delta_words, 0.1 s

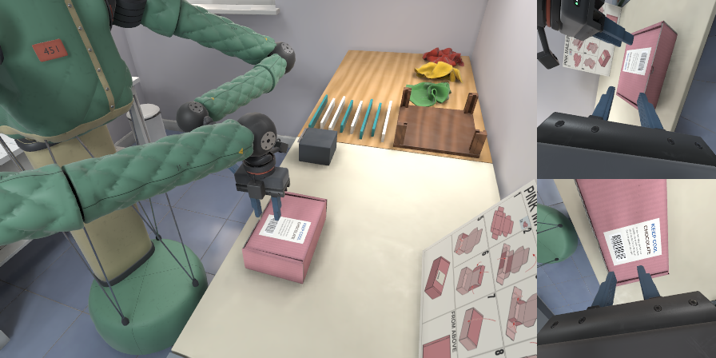R -35 552 594, 6 100 -2, 93 -7 -35, 38. L -90 527 736, 69 49 -54, -47 86 18, 40. Base. Camera 699, -4 61 79, 100 6 0

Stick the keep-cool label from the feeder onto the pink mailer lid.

R left 11 up 33 near 18 tipaway 1 tipleft 1 L right 6 up 7 away 13 B500500500
